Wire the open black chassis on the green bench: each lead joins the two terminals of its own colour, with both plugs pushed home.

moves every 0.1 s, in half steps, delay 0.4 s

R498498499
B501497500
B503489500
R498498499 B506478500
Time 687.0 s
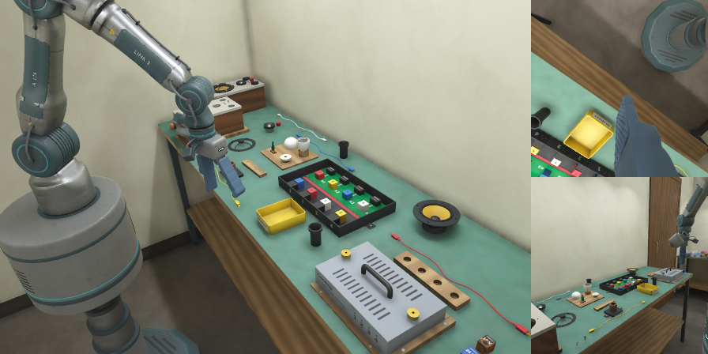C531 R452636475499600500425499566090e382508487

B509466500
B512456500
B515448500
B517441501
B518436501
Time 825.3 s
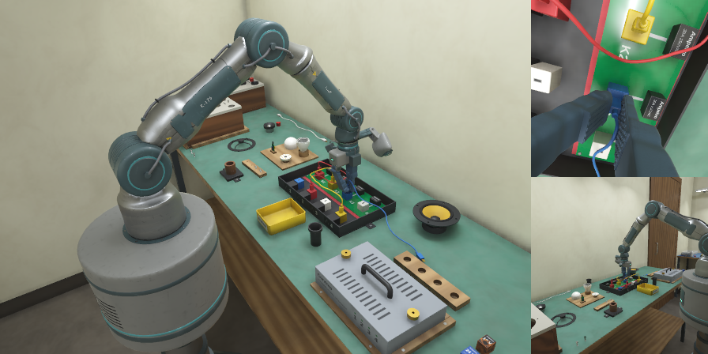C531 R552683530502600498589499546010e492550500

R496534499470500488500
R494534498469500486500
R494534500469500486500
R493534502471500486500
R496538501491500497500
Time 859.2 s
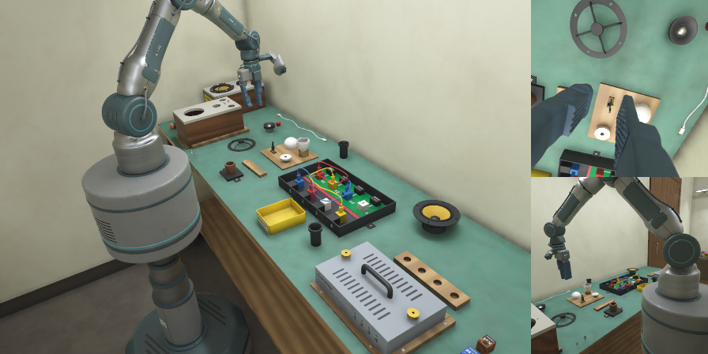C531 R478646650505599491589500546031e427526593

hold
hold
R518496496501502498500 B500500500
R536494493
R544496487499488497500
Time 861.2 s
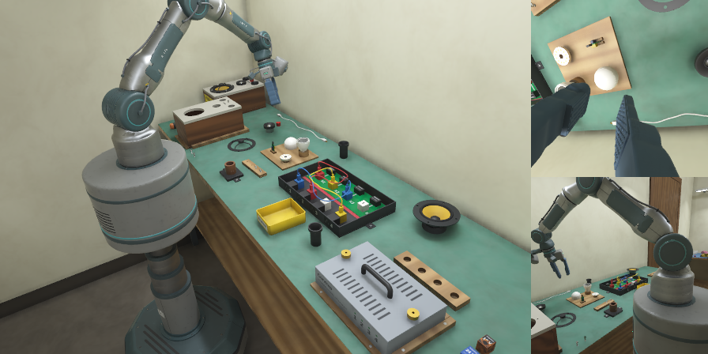C531 R500649653519594472509527596034e432536610

R525508489473450510500
R524510491473450512500
R524512491472452514500
R524510491472452514503
R524510491470452513500
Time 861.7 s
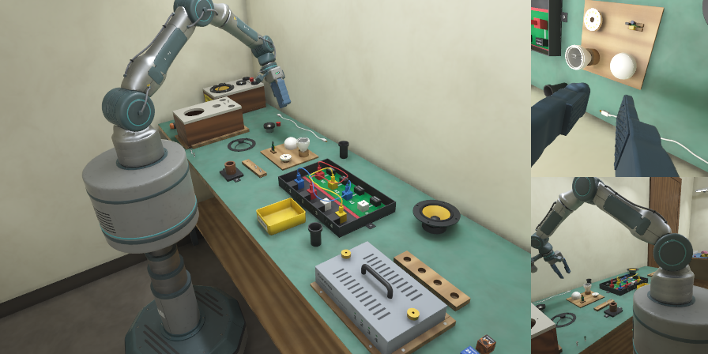C531 R507652651526589463462545581034e435542614

R522510490470452515500
R522514490469454517500
R524514491469456517500
R524514491467456518500
R522514490467456518500
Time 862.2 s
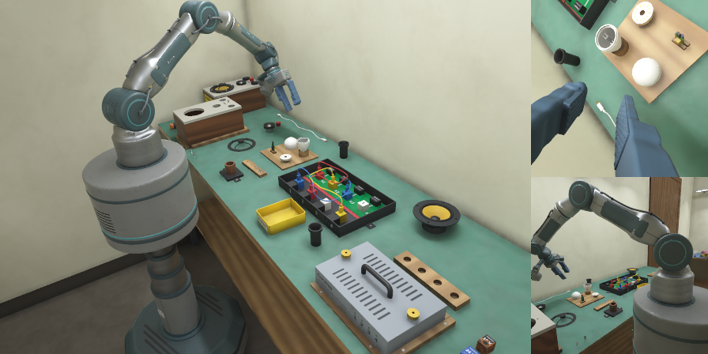C531 R513655649534582454428554543037e438549618

R522516490466458520500
R522516490466458520500
R522520490464460520500
R522520490463460522503
R522522490463462523500
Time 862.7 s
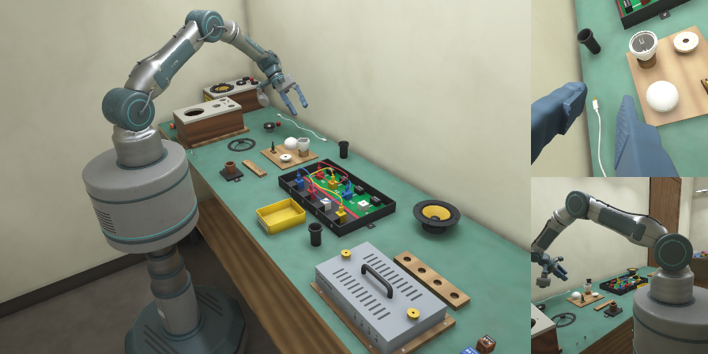C531 R520660647541574446411546495037e441557622

R522522490463462523500
R520526492463464522500
R519528494466468520500
R519536494472476514500
R520542492482486509500
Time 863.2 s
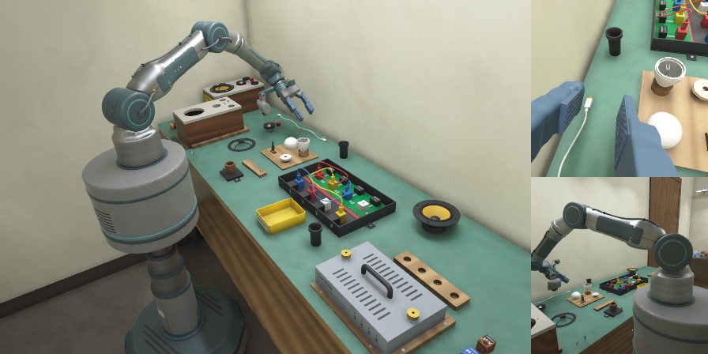C531 R526666645547564439414518452040e443567625

R515538492490494505500
R510528495
R503514499
hold
R498496499503500499500
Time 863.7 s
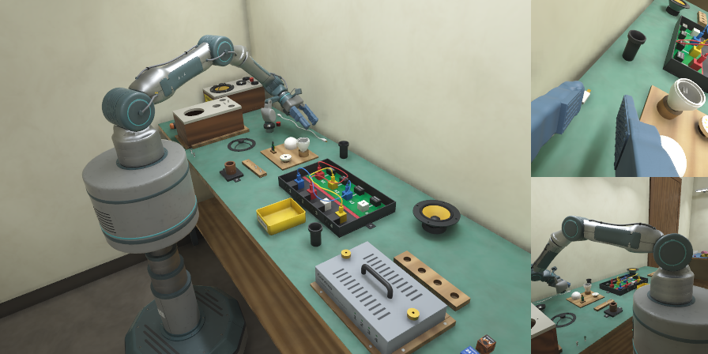C531 R531675643552556436426493433040e446580628

hold
hold
hold
hold
R496498499
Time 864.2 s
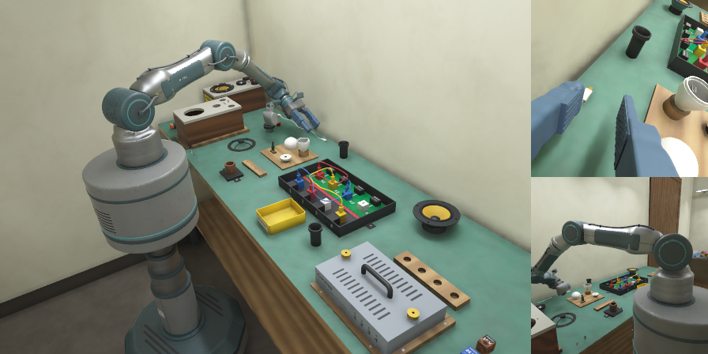C531 R532678643552556435426492433040e447585628

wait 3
R509504492500502500500
R520512485500504500500
R530522478500506500500
R532522479500506500500
R525524483
R514522490501502498500
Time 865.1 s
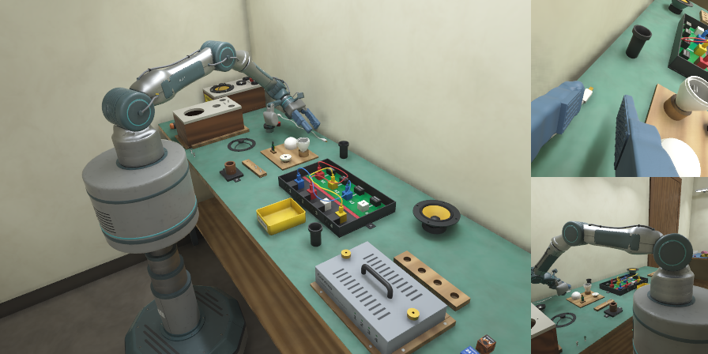C531 R534679643552556435425492434040e447586628

R504520493
R501518496
R500518500500500500500
R498514499
R491508495
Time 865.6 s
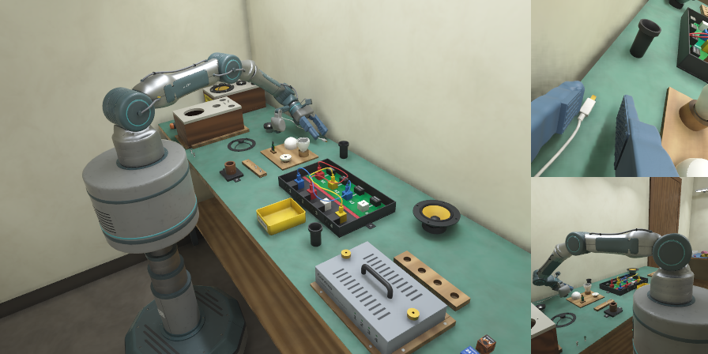C531 R540686639549556433423492437040e452596626

R485500489
R481498487
R480498485
R479498487
R478498484
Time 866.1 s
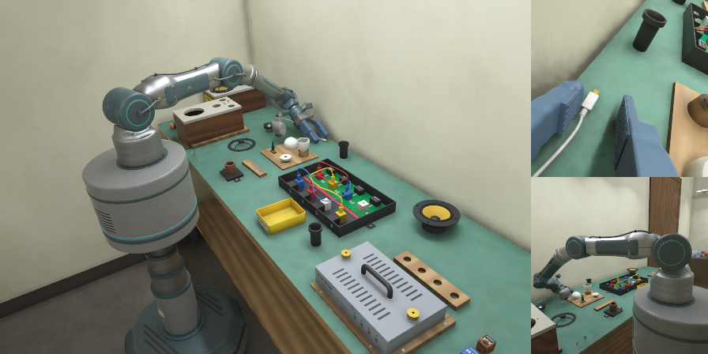C531 R540689639549556433423493437041e452601626

R480498485
R483498488
R488498492
R493496496
R500488500
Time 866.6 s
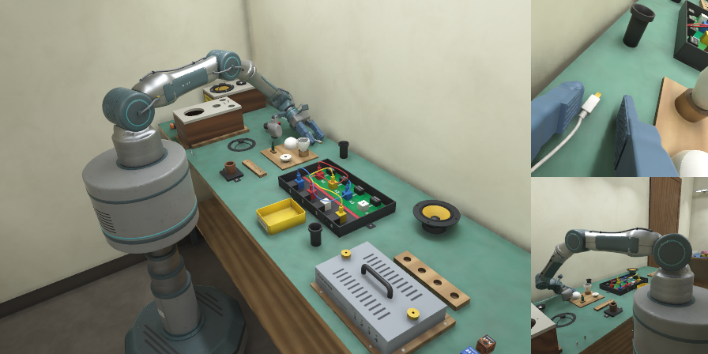C531 R535689635549556433423493437041e451594626

R507478504497498501497
R516470509490486511500
R523468514483476520500
R523474514487482515500
R516482509494492506500
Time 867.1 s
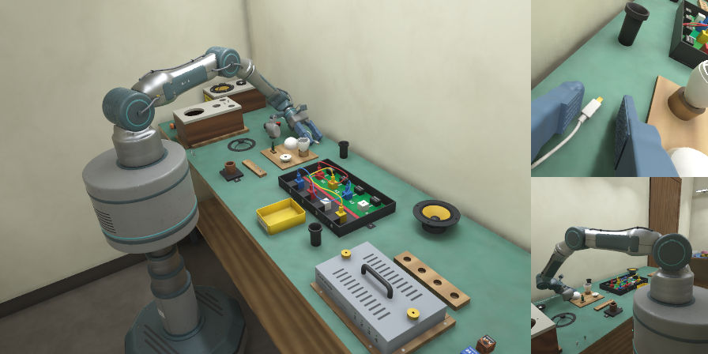C531 R534688635549556433423492437040e451591626

R508490503
R503494499
R499498497501500498500
R498498499
R496496499501502498497
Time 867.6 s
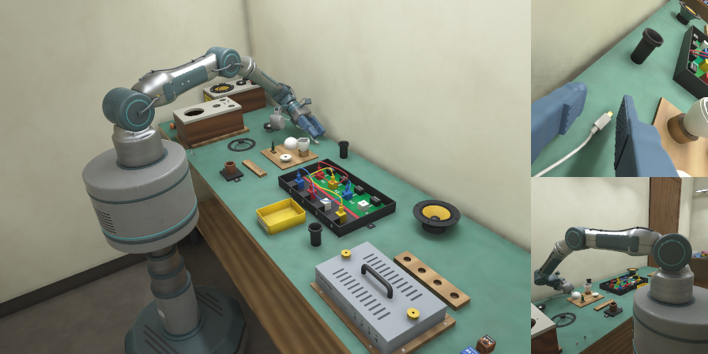C531 R539683638551555434432479430037e451591625

R494496498499506497500
R488500498497512497496
R486510498497516497500
R489514496499514496500
R494520494499508497500
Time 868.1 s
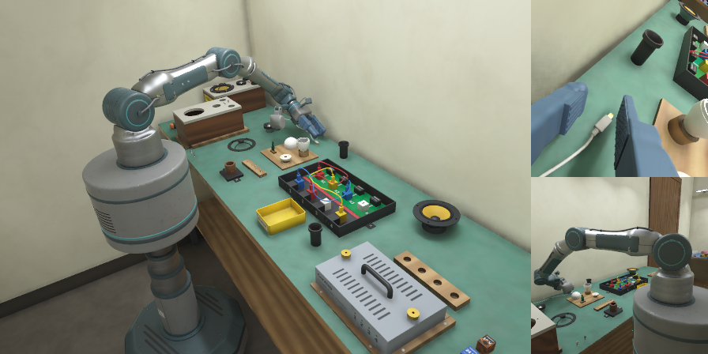C531 R539683638551554434431480430034e451591625

R496520494499504497500
R497520495
R499514496500500500497
R499510496
hold
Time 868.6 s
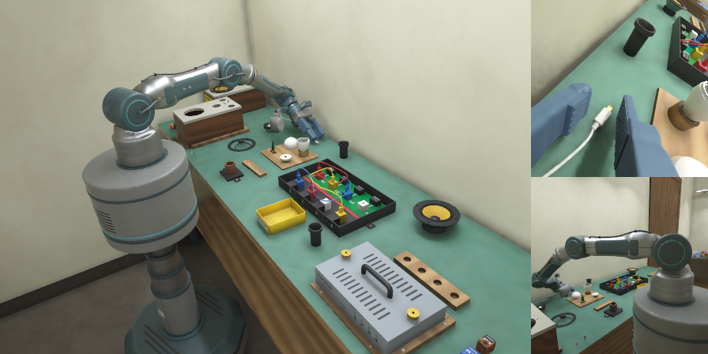C531 R537687637546552428424480438032e451601626

hold
hold
hold
hold
hold
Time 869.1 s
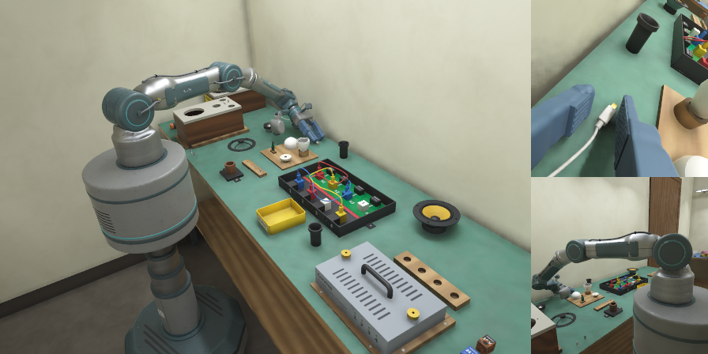C531 R538689637546552428424482438029e451605626

R494510494499500504471
hold
hold
hold
hold
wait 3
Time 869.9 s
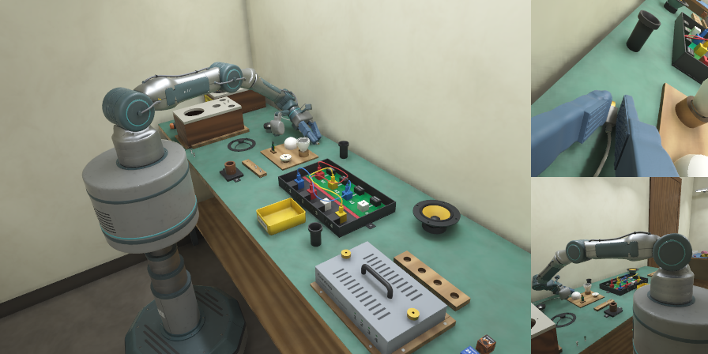C531 R538690637546552428424481438010e451605626

R495484496
R494462500
R483438513
R467428529504504499500
R453426548515510501500
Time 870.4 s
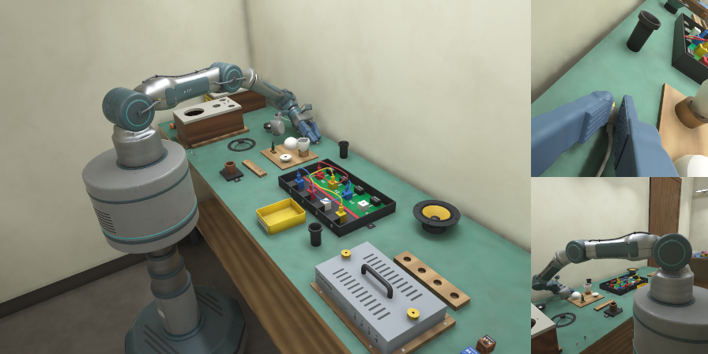C531 R537690637546552428424481438009e451605626

R445426558526516504500
R443430565537522508500
R443434570546528509500
R447440571550530508500
R451444572552532509500
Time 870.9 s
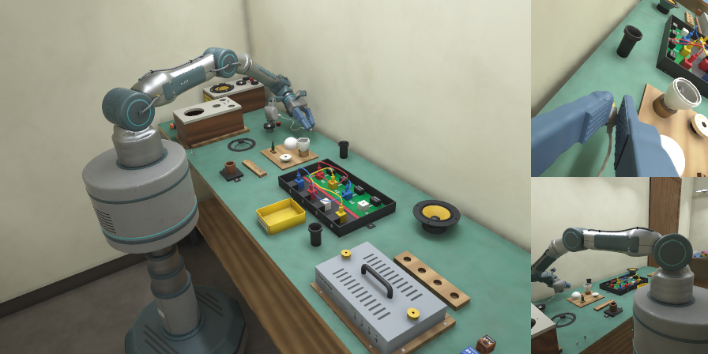C531 R531674645542557429422484440009e448592628

R453448573554532509500
R457448572554530509500
R458450570552530509500
R460448571552530509500
R461450573554532509500
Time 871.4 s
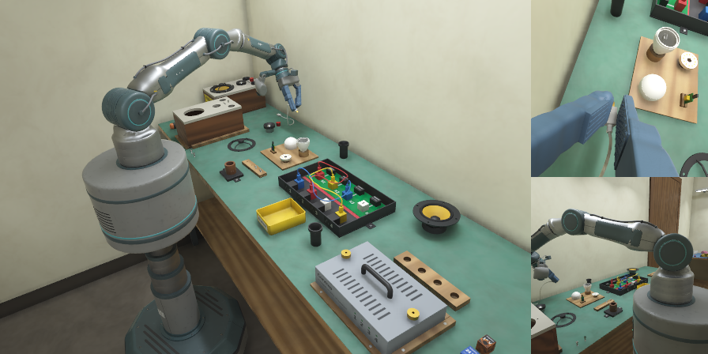C531 R517659663522584450409499458009e444574627

R463448574554532507500
R462446576554530507500
R462442578554530507500
R462438582554530509500
R466434584552530509500
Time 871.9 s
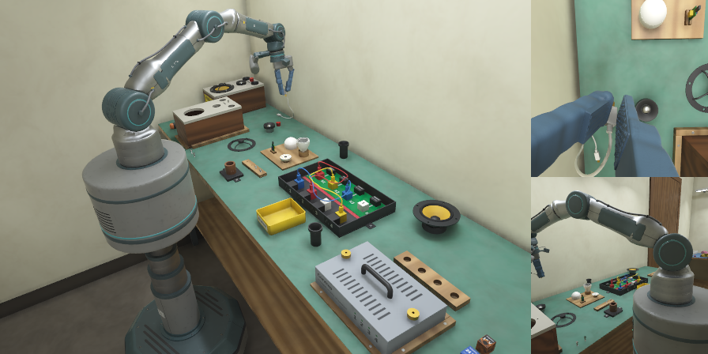C531 R507647682507599488401505486009e441558621

R468428584550530508500
R471422581546526507500
R478416566537520504500
R489412547522512503500
R496412524512506502500
